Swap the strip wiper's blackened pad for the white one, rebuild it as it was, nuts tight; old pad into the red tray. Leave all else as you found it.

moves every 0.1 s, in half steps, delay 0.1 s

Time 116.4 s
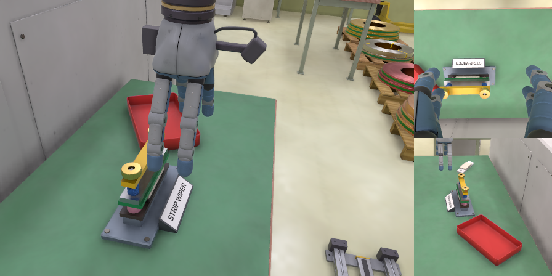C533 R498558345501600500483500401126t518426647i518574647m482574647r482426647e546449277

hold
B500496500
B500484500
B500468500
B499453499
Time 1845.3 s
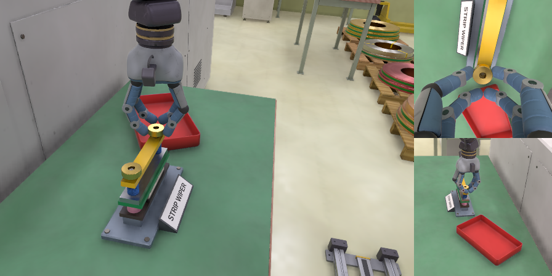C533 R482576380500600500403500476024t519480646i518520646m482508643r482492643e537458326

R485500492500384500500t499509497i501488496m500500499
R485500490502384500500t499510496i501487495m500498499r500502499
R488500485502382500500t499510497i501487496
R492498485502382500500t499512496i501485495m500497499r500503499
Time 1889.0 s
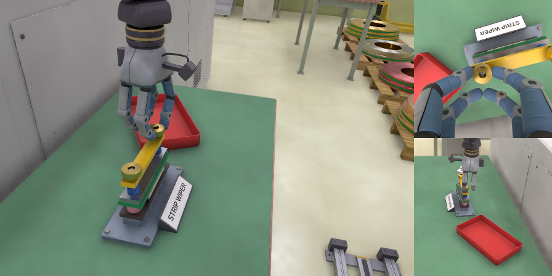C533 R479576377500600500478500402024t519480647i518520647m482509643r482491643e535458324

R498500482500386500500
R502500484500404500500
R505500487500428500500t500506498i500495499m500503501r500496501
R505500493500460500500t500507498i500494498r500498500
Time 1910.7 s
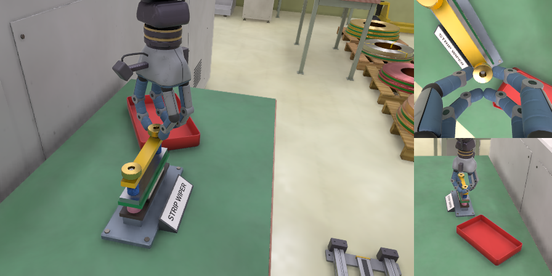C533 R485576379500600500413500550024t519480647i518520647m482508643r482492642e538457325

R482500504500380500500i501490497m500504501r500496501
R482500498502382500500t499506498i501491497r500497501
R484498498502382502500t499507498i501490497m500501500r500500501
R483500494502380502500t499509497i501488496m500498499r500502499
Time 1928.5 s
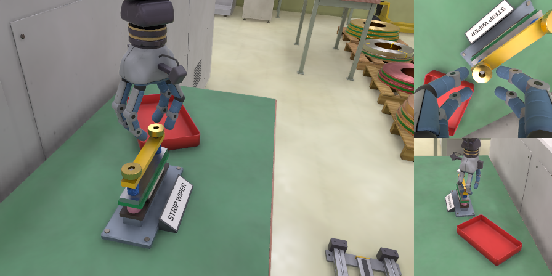C533 R481576379500600500422500438041t519471646i518528647m482527646r482474646e536458325

R517502504498614498500r500499500
R516500500498614498500
R518500498500614500500
R517500494500614500500
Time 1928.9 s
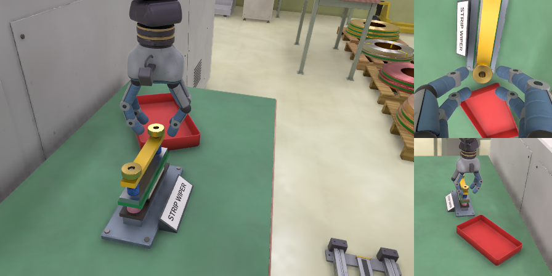C533 R484576380500600500403500523041t519471646i518528647m482528646r482472646e538457325

R515500490500614500500
R511500487498614500500
R509500487498606500500
R505502491498570500500
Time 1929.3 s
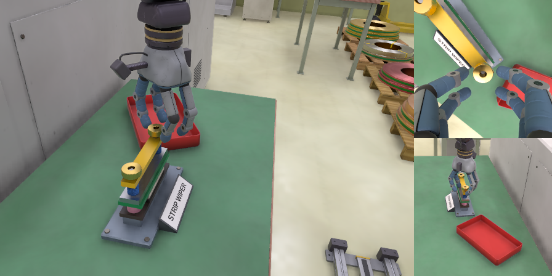C533 R487576378500600500448500585041t519471646i518528647m482528646r482472646e540456324

R502500496500530500500
hold
hold
Rt500501500i500498500m500498500r500501500
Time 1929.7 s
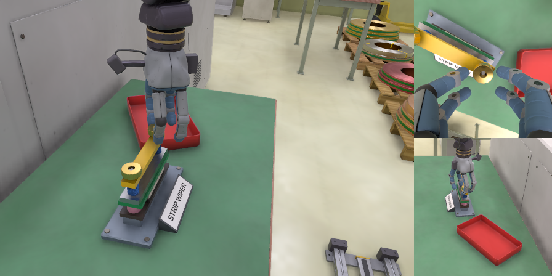C533 R487576377500600500468500595040t519472646i518528647m482528646r482472646e540456323

Rt500505500i500495500m500495500r500505500
Rt500508500i500495500r500508500
Rt500505500i500495500m500495500r500505500
Rt500505500i500495500m500495500r500505500
Rt500504500i500495500m500495500r500504500
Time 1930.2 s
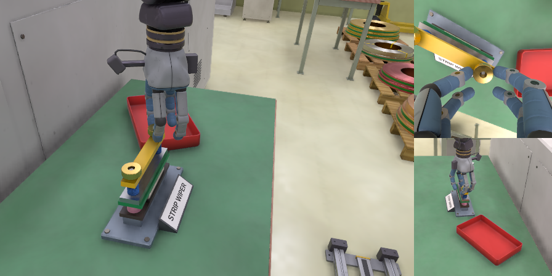C533 R487576377500600500468500595029t519478646i518523647m482523646r482478646e540456323

Rt500502499i500496498m500497499r500503499
Rt500505498i500491497m500493498r500507498
Rt500509497i500486495m500489496r500512496
Rt500509497i500485495m500489496r500512496
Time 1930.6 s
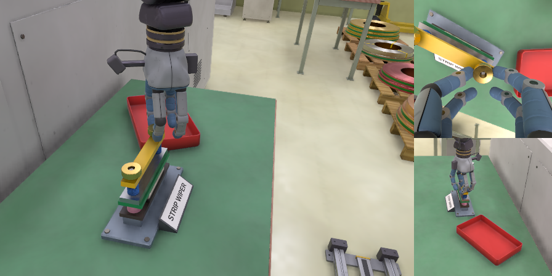C533 R487576377500600500468500595026t519480646i518522646m482517645r482484645e540456324

R502498500500498500500t500511497i500483495m500490497r500510497
R500498502500490500500t500511496i500482494m500494498r500506498
R500498504500478500500
R499500506500458500500i500483494
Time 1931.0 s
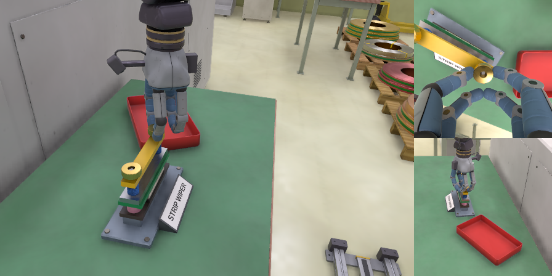C533 R487576377500600500463500593024t519481646i518521647m482507642r482494642e540456324

R495500509500438500500t499510497i500485495m500499500r500501500
R491498511502414500500t499509497i500486495m500501500r500499500
R487498512502394500500i500487496m500501501
R485500508502384500500t499508498i500488497m500502501r500498501
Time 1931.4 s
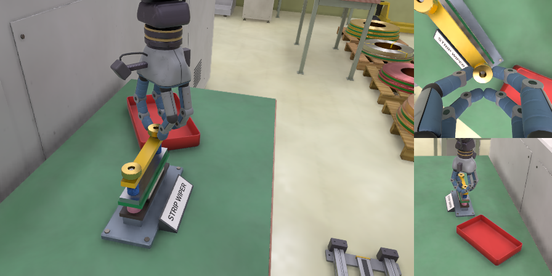C533 R486576379500600500418500557024t519480646i518520646m482508643r482493642e539457325

R485500508500382500500i500489497m500502501r500498501
R482500504500382500500t499508498i500490497r500498501
R482500500500382502500t500507498i500491497m500503501r500497501
R482500498502382502500t499506498i500493498m500504501r500496501
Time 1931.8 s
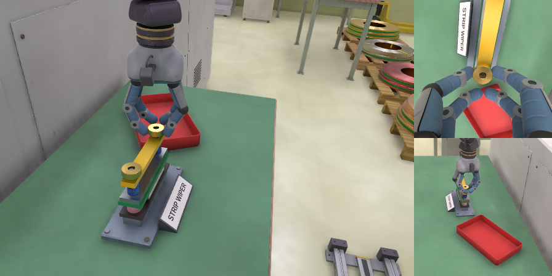C533 R482576380500600500402500479024t519480647i518520647m482510644r482491643e537458326

R483500492502382502500t500505499i500495499m500505502r500495502
R485500490502380500500i500495499m500505502r500495502
R488500485500380500500t499505498m500502501r500498501
R492500483500382500500m500501500r500499500
